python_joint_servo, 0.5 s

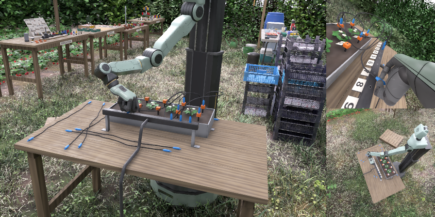R joints 10 47 45 39 -107 -106, 679 19 903, -4 7 -100, -23 97 7, 0, tips 25 43 128, 25 66 131, 8 54 76, -13 52 67. Torso joints 685. Base. Camera 1693 988 1507, -74 -55 -38, -60 80 3
arm.servo_j([0.168, 0.816, 0.789, 0.680, -1.874, -1.842])
arm.gripper.move(0.000)
arm.move_thumb(0.025, 0.043, 0.128)
arm.move_index(0.025, 0.066, 0.131)
arm.move_middle(0.008, 0.054, 0.076)
arm.move_ring(-0.013, 0.052, 0.067)
torso.move(0.685)
base.move(0.000, 0.000, 0.000)

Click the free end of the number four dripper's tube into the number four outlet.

arm.servo_j([0.160, 0.833, 0.756, 0.659, -1.860, -1.886])
arm.move_thumb(0.027, 0.065, 0.115)
arm.move_index(0.030, 0.044, 0.116)
